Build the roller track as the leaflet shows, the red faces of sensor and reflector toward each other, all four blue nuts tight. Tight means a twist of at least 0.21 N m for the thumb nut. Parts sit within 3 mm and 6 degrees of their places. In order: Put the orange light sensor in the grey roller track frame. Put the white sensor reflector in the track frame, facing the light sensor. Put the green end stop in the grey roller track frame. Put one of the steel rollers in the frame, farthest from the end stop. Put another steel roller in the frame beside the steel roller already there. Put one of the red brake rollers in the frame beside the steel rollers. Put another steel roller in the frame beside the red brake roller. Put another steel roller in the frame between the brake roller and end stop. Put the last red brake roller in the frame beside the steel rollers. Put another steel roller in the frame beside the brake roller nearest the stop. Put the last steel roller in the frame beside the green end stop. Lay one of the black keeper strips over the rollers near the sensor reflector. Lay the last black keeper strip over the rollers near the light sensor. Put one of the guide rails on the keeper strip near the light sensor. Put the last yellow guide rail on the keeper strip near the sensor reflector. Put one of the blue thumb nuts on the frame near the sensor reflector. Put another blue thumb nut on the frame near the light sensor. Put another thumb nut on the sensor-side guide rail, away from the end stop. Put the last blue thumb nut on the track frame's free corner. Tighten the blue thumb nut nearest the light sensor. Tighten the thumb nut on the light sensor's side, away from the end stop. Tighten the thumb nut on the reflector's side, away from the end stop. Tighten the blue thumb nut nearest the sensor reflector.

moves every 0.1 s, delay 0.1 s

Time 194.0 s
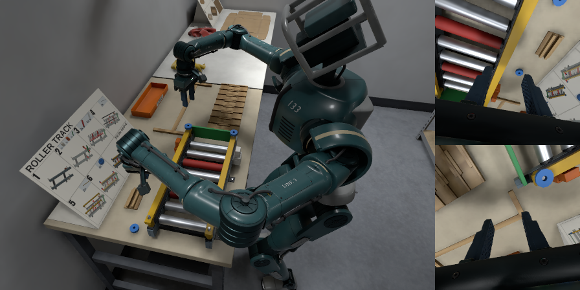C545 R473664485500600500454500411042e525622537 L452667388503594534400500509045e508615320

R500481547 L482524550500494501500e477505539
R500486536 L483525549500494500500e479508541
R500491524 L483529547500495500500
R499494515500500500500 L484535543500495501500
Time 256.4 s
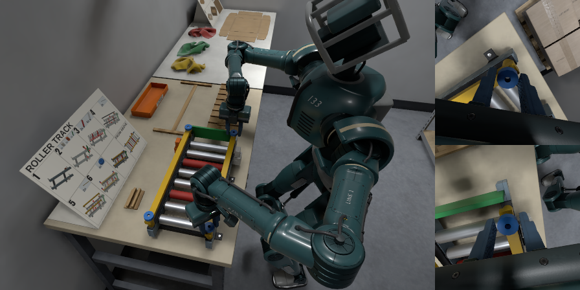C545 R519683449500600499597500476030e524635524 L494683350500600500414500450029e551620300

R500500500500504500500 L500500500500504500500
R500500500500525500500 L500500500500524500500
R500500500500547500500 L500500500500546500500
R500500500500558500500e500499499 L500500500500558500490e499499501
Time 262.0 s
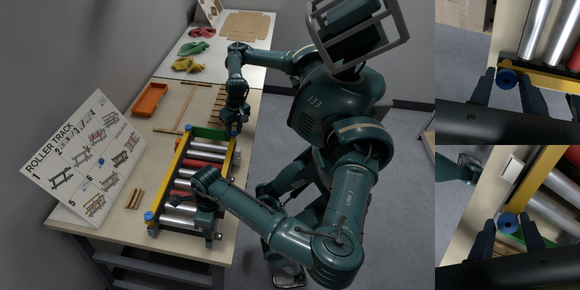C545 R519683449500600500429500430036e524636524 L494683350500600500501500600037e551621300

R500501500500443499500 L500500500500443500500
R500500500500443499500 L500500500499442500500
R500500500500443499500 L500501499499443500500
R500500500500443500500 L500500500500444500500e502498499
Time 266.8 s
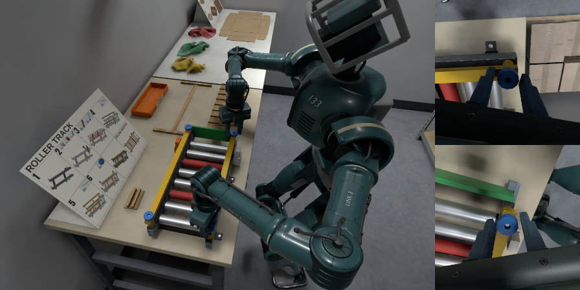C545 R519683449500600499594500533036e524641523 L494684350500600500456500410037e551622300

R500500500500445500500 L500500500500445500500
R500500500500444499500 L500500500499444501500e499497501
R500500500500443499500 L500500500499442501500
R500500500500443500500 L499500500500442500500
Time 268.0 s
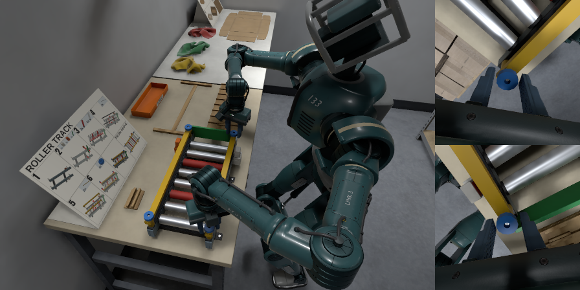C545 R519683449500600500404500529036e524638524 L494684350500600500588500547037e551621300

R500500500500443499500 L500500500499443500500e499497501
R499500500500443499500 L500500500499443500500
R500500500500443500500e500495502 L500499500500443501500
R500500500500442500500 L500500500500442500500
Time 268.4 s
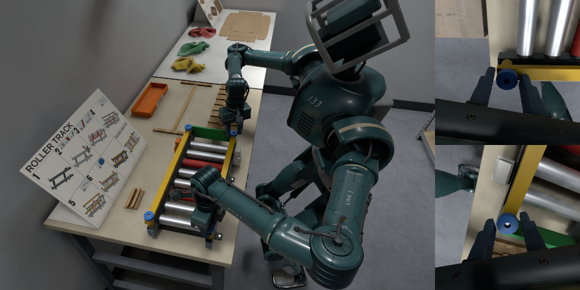C545 R519683449500600500410500456036e524637524 L494684350500600500533500594037e551620301

R500500500500442499500 L500501500500442500500
R500500500500443499500 L500500500500443500500e499498501
R500500500500443499500 L500500500500443500500
R500500500500443500500 L500500500499443500500
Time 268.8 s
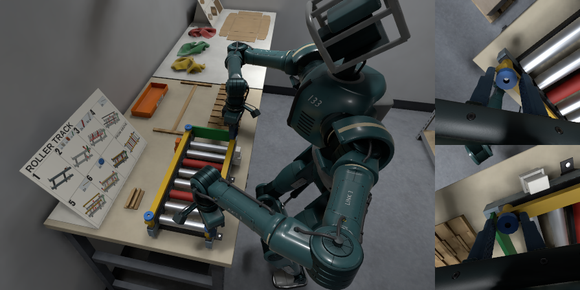C545 R519683449500600500474500403036e524636524 L494684350500600500451500587037e551620300

R500500500500443500500 L500500500499443500500
R500500500500442499500 L500500500500442501500e501498500
R500500500500444499500 L500500500500444501500
R500499500500447500483 L500499500500447500483
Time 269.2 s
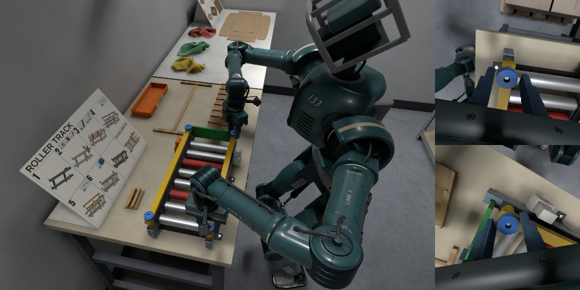C545 R519683449500600500556500417036e524635524 L494684350500600500402500520037e551620301

R500499500500466500500 L500500500500466500500
hold
hold
R499501501500504500500 L500500500500504500500
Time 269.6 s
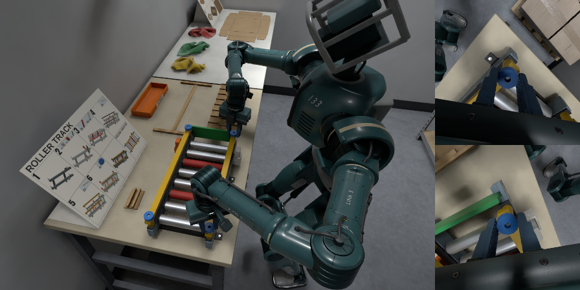C545 R519683449500600499589499455028e524635524 L494684350500600500405500469027e551620300

R499501501500524500500 L500500500500524500500
R499501501500545500500 L500500500500545500490e499498501
R499501501500556500500 L500500500500555500500
R499501501500558501500e500499499 L500500500500557500500
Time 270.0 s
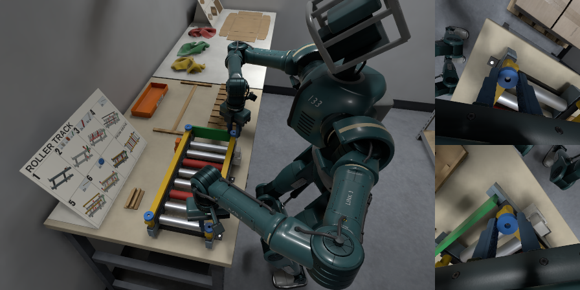C545 R519683449500600499562499421028e524636524 L494684350500600500401500514027e551620301

R499501501501558501500 L499500500500556500500
R499501501500558500500 L499500500500557500500
R499501501500558500500 L499500500501557499500e500499500
R499501501501558501500 L499500500500557499500
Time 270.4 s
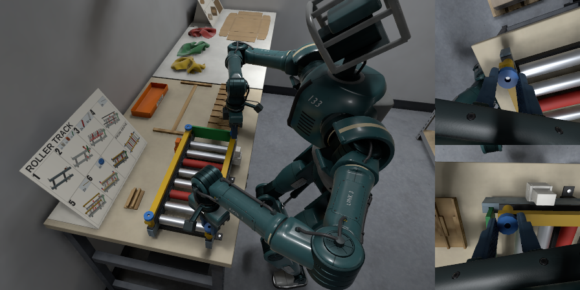C545 R519683449500600499492499400028e524636524 L495684350500600500436500577027e551621300

R499501501501558501500 L499500500500557500500
R499501501500557500500 L498500501500557500500e500498500
R499501501500558500500 L498500501500558500500
R499501501500558501500e500499499 L498500501501557500500
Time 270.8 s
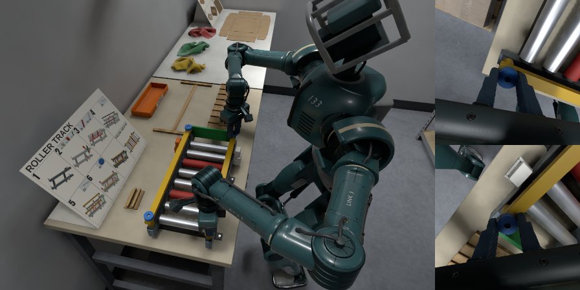C545 R519683449501600499414500449028e524638524 L495684349500600500527500596027e551620300

R499501501501559501500 L498500501501557499500
R500501501501557501500 L499500502500557499500
R500501501500557501500 L499500502501558500500
R500501501500557501500 L499500502501558500500e499498501
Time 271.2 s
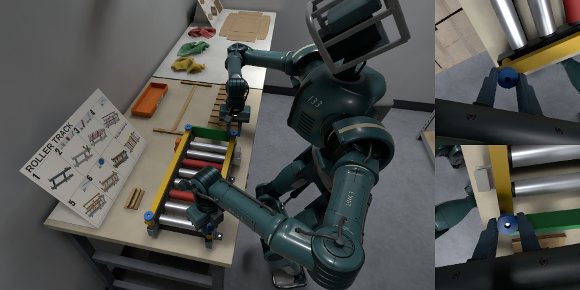C545 R519683449500600500402501522028e523638523 L495684349500600499585500553027e551621300

R500501501500558501500 L499500502501558499500
R500501501500558500500 L499500503501558499500
R500501501501557500500 L500500502501557499500
R500501501501557500500 L500500502501557499500e500499500
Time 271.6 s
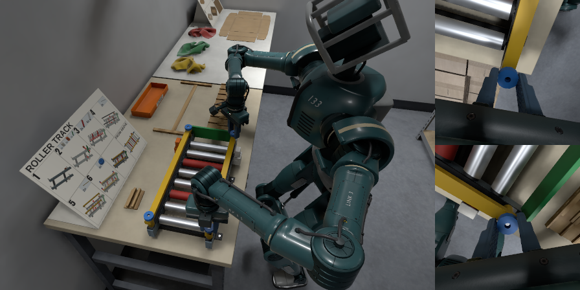C545 R519683449500600499453501588028e524639524 L494684349500600499596500470027e551621300

R500501501501557501500 L500500502501557499500
R500501501501557501500e500501501 L501500502501558499500
R500501501500557500500 L501500502500557499500
R500501501500558500500 L501500502500558499500
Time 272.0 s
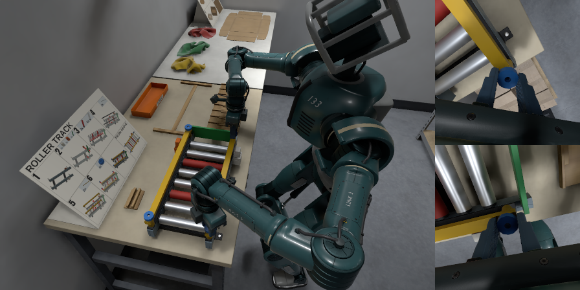C545 R519683449500600499544500590028e524641523 L494684350499600500531500405027e551621300

R500501501500558500500 L501500501500558499500
R500501501500553500500 L501500501500553499500e500498500
R500501500500533500500 L501500501500533499500
R500501500501512500500 L501500501500512499500
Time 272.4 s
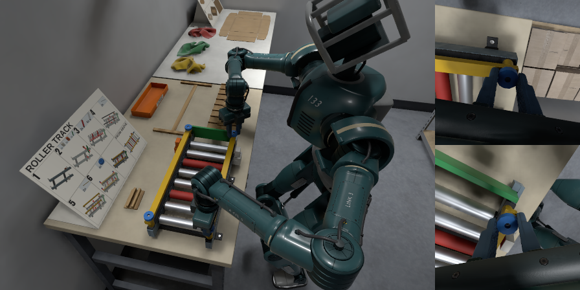C545 R519683449500600499593500537028e524642523 L494684350499600500460500408027e551622300

hold
R500501500500500500500
R500501500500500500515 L501500500500500499514
R500501500500500500508 L501500500500500499510
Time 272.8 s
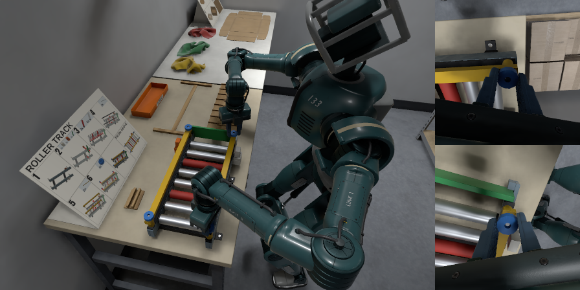C545 R519683449500600500596500527028e524642523 L494684350499600500450500413027e551622300

hold
hold
R500499500500496500500 L500500500500496499500
R500499500500476500500 L500500500500476500500
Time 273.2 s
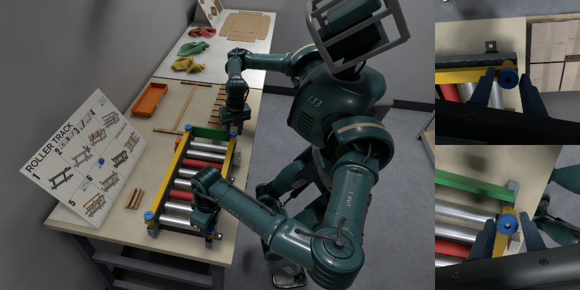C545 R519684449501600500596500527036e524642523 L494684350500600500450500413037e551622300

R500500500499454500500 L500500500499455500500
R500500500499445500500 L500500500499445500500
R500500500500443500500 L499500501500443500500e499497501
R500500500501443500500e498493499 L499500500500443501500
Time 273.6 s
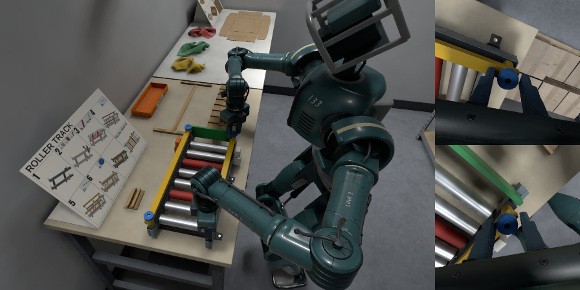C545 R519684449500600499559501580036e524641523 L494684350500600500514500401037e551622300

R500500500500443499500 L500500500499443501500
R500500500500443499500 L501500500499443500500
R500500500500443499500 L500500500500443500500
R500500500500443500500 L499500500500443500500e500498500
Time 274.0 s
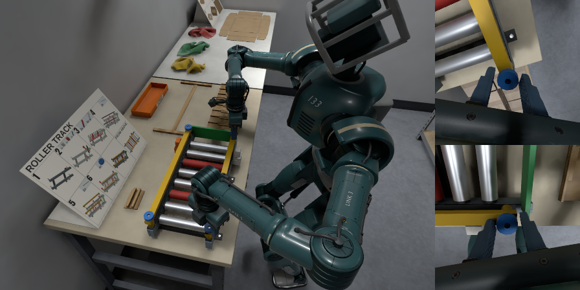C545 R519684449500600500489500599036e524639523 L494684350500600500578500437037e551621300

R500500500500443500500 L500500500500442500500
R500500500500443499500 L500500500500443500500
R499500500500443499500 L500500500500443500500
R499500500500443500500 L500500500499443500500e500497500
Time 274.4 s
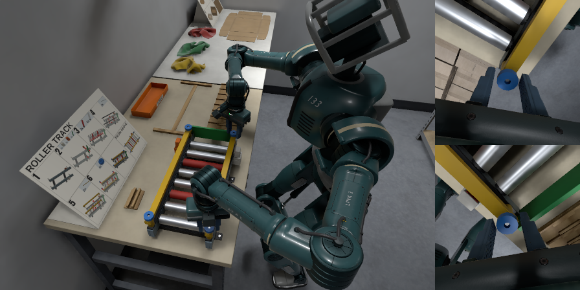C545 R519684449500600500418500557036e524638523 L494684350500600500599500517037e551621300

R500500500500442500500 L500500500499443500500
R500500500500442499500 L500500500500442500500
R500500500500443499500 L500501500500443500500e500499500
R500500500500443499500 L500500500500443500500
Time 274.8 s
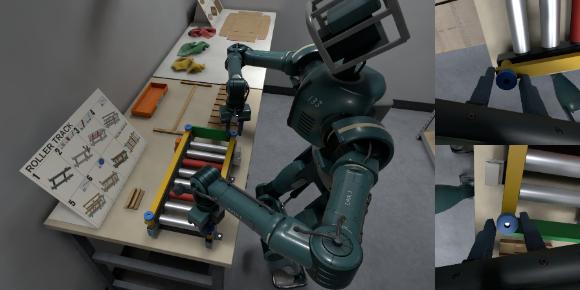C545 R518684449500600500406500466036e523637524 L494684350500600500543500590037e551621301

R500500500500443499500 L500499500500443500500
R500500500500443499500 L501500499499443500500e500500500
R500500500500442500500 L500500500499442500500
R500500501500443500500 L500500501500443501500e501497500
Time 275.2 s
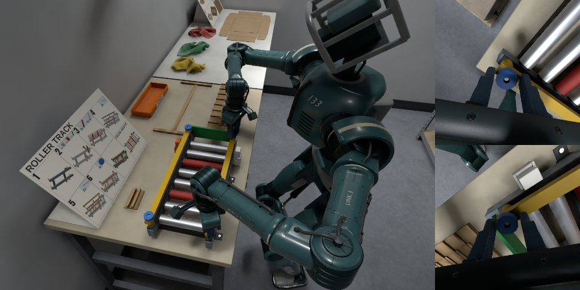C545 R519684449500600500464500407036e523636524 L494684350500600500461500592037e551621301

R500500500500443499500e500496502 L500500500500442501500
R500500500500443499500 L500500500500442500500
R500500500500443499500 L500500500500443500500
R500500500500442499500 L500501500500443500500
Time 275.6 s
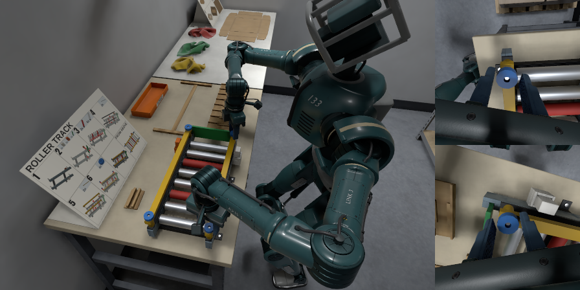C545 R519684449500600500536500407036e524635524 L494684350500600500408500540037e551620301

R500500500500447500483 L500500500499447500483
R500500500500466500500 L500500500499466500500
R500500501500487500500 L500500500500488500500
hold
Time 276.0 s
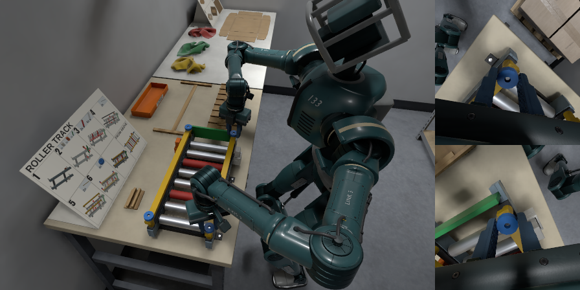C545 R519684449500600499588499453029e524635524 L494684350500600500404500471028e551620301

R499500501500504500500 L500500500500504500500
R499500501501525500500 L500500500500523500500e502497499
R499500501500546500500 L500500500500545500490
R499500501500556501500e500499499 L500500500501556500500
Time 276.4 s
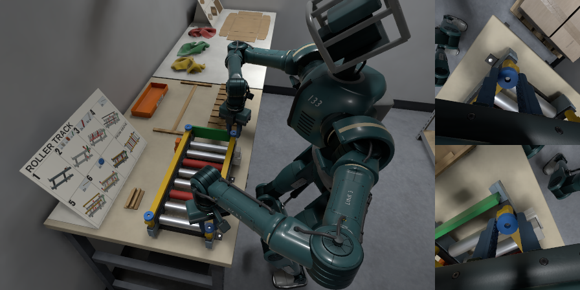C545 R519684449500600499583499444029e523635524 L494684350500600500401500483027e551620301

R499500501500559501500 L500500500501558500500
R499500501500559501500 L499500500501557500500
R499500501501559500500 L499500500500557499500e498500501
R499500501501558500500 L499500500500557499500
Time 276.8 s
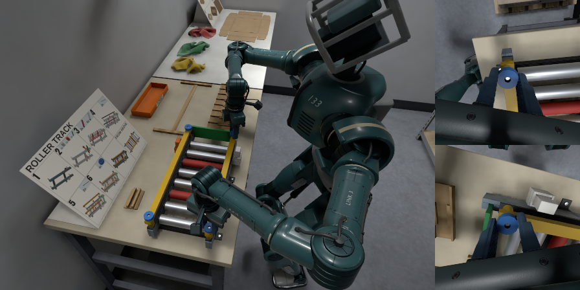C545 R519684449500600499503499400029e524636524 L495684350500600500428500570027e551621300

R500500501501558501500 L499500500500558500500
R500500501501557501500 L499500500500557500500e499499501
R500500501500557501500 L498500501500557499500
R500500501500557500500 L498500501500557499500
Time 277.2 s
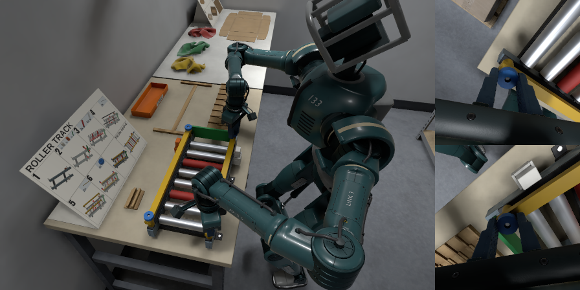C545 R519684449500600500434500425029e524637524 L495684350500600500495500600027e551621300

R499500501500557500500e500499500 L498500501501557500500
R500500501500558501500 L498500501501558500500e499498501
R500500501500558501500 L498500502501558500500
R500500501500558501500 L499500502501558500500
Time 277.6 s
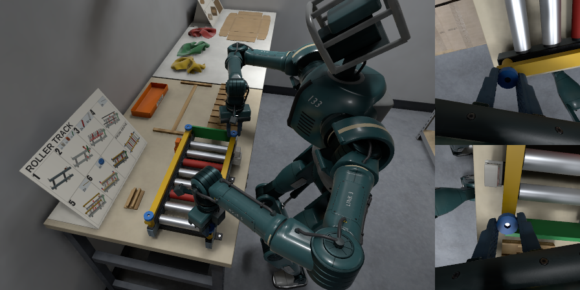C545 R519684449501600499400501500029e524637524 L495684349500600499572500570027e551621300

R500500501501558501500 L499500502501558500500
R500500501501557501500 L499500502501557499500e498500501
R500500501500557501500 L499500502501557499500
R500500501500557501500 L500500502501557499500
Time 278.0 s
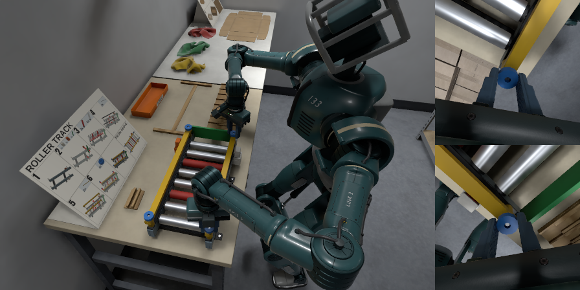C545 R519684449500600499443501582029e524639524 L494684349500600499598500482027e551621300

R500500501501558500500 L500500502501558499500e499499501
R500500501501558500500 L500500502501558499500
R500500501501557500500 L500500502501557499500
R500500501501557500500 L501500502500557499500
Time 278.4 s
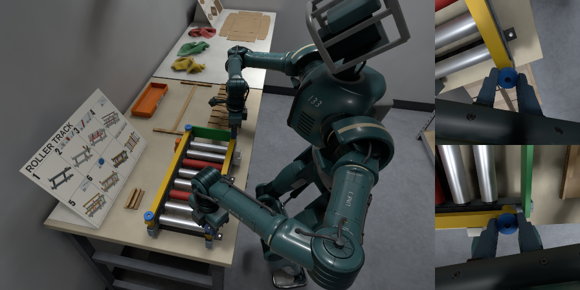C545 R519684449500600499525501597029e524641523 L494684349499600500550500414027e551622300

R500500501501557500500e500500499 L501500502500557499500e499499502
R500500501501557501500 L501500501500558499500
R500500501501553501500 L501500501500554499500
R500500501500534500500 L501500501500534499500
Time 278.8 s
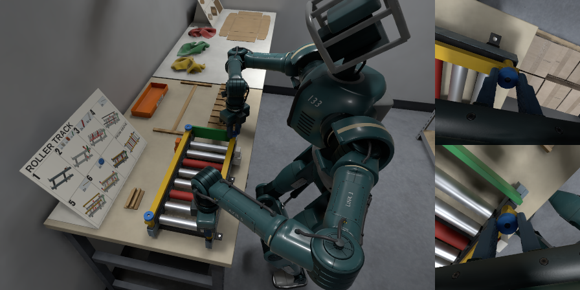C545 R519684449500600499584500555029e524641523 L494684350499600500479500402027e551622300

R500500501500512500500 L501500501500512499500
hold
hold
R500500501500500500514 L501500500500500499515
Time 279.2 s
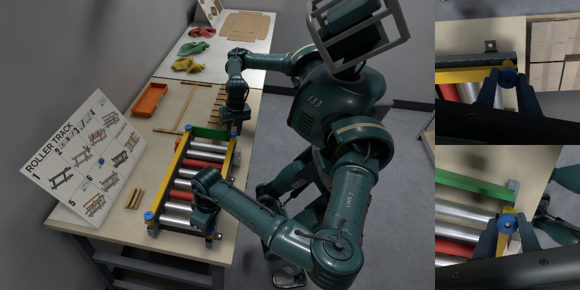C545 R519684449500600499596500527029e524642523 L494684350499600500450500413027e551622300

R500500501500500500508 L501500500500500499510
hold
hold
R500500499500496500500 L499500500500496500500
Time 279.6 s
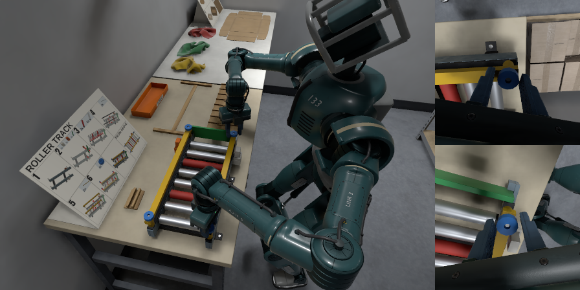C545 R519684449500600499596500527037e524642523 L494684350500600500450500413037e551622300

R500500499500476500500 L499500500499476500500e498498501
R500500500500455500500 L500500500499455500500
R500500500500445500500 L500500500500445500500
R500500500500443500500 L500500500500443500500e499497501
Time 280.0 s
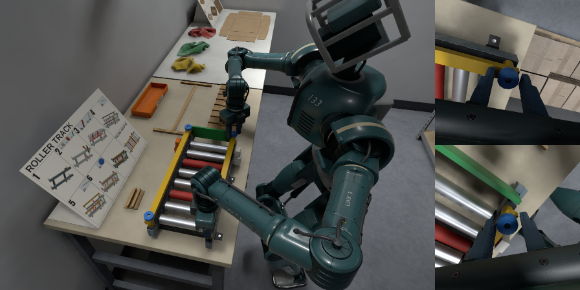C545 R519684449500600499568500573037e524641523 L494684350500600500503500400037e551622300

R500500500500442499500 L500500500500442500500
R500500500500443499500 L500499500499443501500
R500500500500443500500 L500500500499443500500
R500500500500443500500 L500500500500443500500e499499501
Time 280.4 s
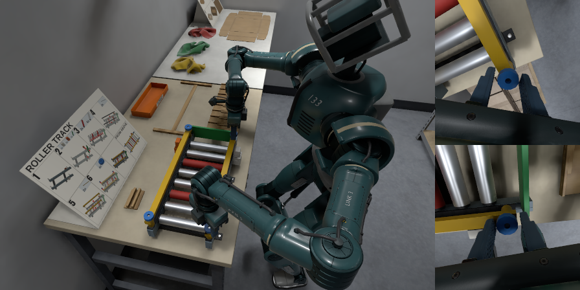C545 R519684449500600500500500600037e524640523 L494684350500600500570500429037e551622300

R500500500500442500500 L500500500500442500500
R500500500500443499500 L500500500500443500500
R500500500500443499500 L500500500500443500500e499498501
R499500500500443499500 L500500500499443500500
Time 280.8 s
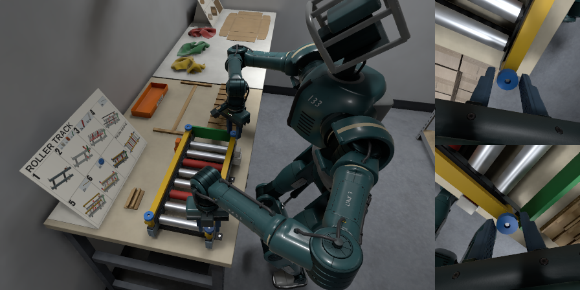C545 R519684449500600500425500566037e524639523 L494685350500600500600500506037e551622300

R500500500500443500500 L500500500499443500500
R500500500500443500500 L500500500500443500500e499498501
R500500500500443499500 L500500500500443501500
R500500500500442499500 L500500500499442501500
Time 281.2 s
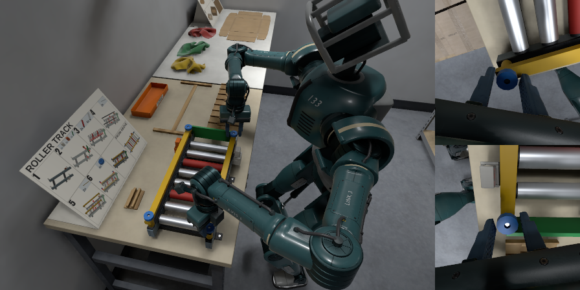C545 R519684449500600500401500487037e524638523 L494684350500600500561500579037e551621300

R500500500500442499500 L500500500500442500500
R500500500500443500500e500494501 L500500500500443500500e501498500
R500500500500443500500 L500500500500443500500
R500500500500443499500 L500500500500443500500
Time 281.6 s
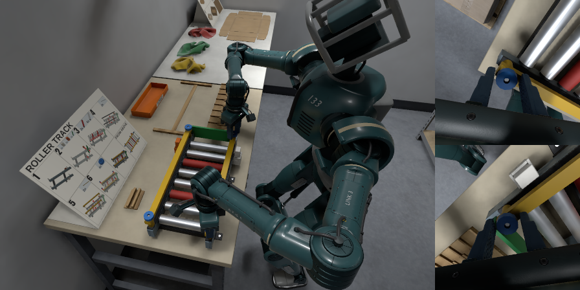C545 R519684449500600500445500416037e523636524 L494685350500600500480500598037e551621300

R499500500500443499500 L500500500500443500500
R499500500500443499500 L500500500500443500500e499497501
R500499500500443499500 L500500500499443500500
R501500500500443500500 L500500500499443500500
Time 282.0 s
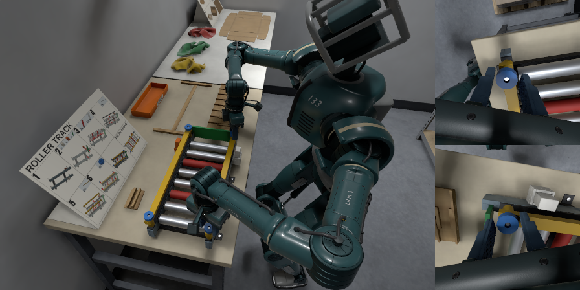C545 R518684449500600500537500407037e523635524 L494684350500600500408500540037e551620301

R500500500500443500500 L500500500500443500500
R500500500500447499483 L500500500500447501483e501497500
R500500500500467499500 L500500500500467501500
R500500500500488500500 L500500500500488500500
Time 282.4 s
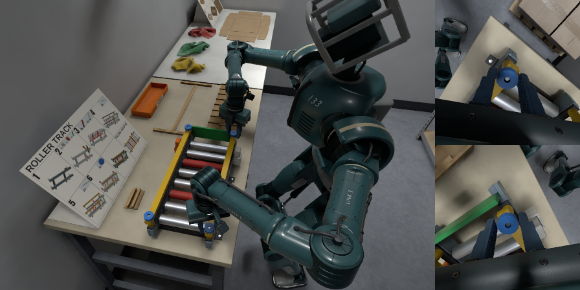C545 R519684449501600499589499454029e523635524 L494685350500600500404500471027e551620301

hold
R499500501500504501500 L500499500500504500500
R499500501500524501500 L500499500500524500500
R500500501501546501500 L500499500500546500490
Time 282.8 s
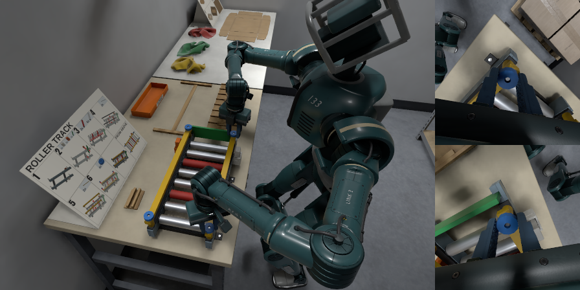C545 R519684449500600499586499450029e523635524 L494685350500600500403500476027e551620301

R500500501501557501500 L500499500500556500500
R500500501500558501500e500499500 L499499500501557500500e500499500
R500500501500558501500 L499499500501558499500
R500500500500558500500 L499499500500558499500
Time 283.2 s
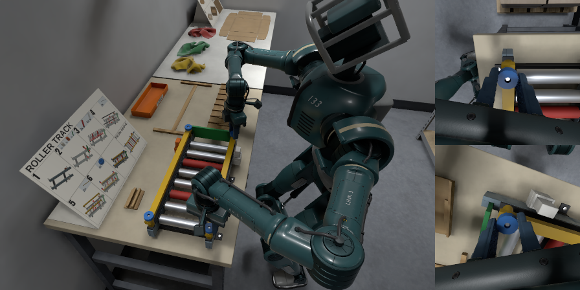C545 R519684449500600499522499402029e524636524 L494685350500600500416500554027e551620300

R500500500500558500500 L499499500500558500500
R500500500500558500500 L499499500500558500500e499497501
R500500500500558500500 L498499501500558500500
R500500500500559500500 L498499501500559500500
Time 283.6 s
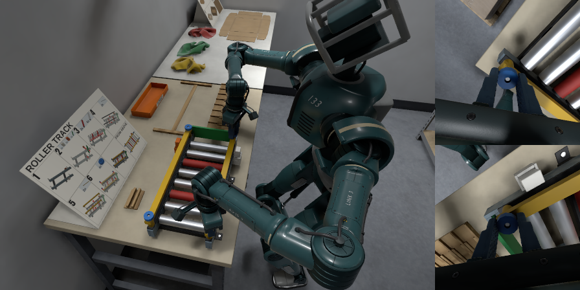C545 R519684449500600499440500420029e524637524 L495685350500600500487500599027e551621300

R500500500500558501500 L498499501500558499500
R500500500500558501500e500499500 L498499501500558499500
R500500500500558501500 L498499501501558500500
R500500500500558501500 L498499502501559500500
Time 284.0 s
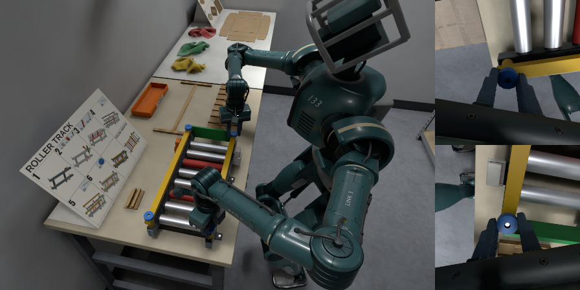C545 R519684449500600500400500505029e524637524 L494685349500600499575500567027e551621300

R500500500500557501500 L499499502501558500500e499498501
R499500500500558501500 L499499502501559500500
R499500500500559501500 L499499502501559499500
R500500500500560500500 L499499502501559499500
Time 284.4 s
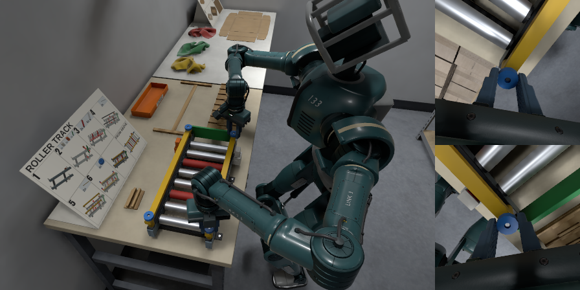C545 R519684449500600499430501571029e524639524 L494685349500600499600500498027e551621300

R500500501500559500500 L500499502501560499500e500499500
R500500501501558501500e499499498 L500499501501560500500
R500500500501559501500 L499499501500560500490
R500500500500556501500 L499500501500556500500
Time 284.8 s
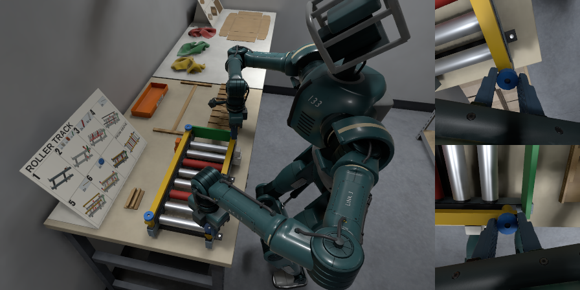C545 R519684449500600500519500598029e524640523 L494685350500600500555500417028e551621300

R500500500500535500500 L499500501500535500500
R500500500500513500500 L499500501500514500500
hold
hold
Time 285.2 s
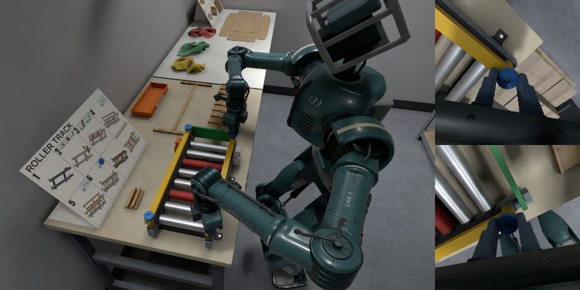C545 R519684449500600499548501588028e524641523 L494685350500600500527500404029e551622300

R499500500500501500490
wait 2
R500500500500521500500 L500500501501520500500
R500500500500541500500 L500500501501540500500e501497500
R500500500500548500490 L500500501500548500500
R500500500500546500500 L500500501500546500500
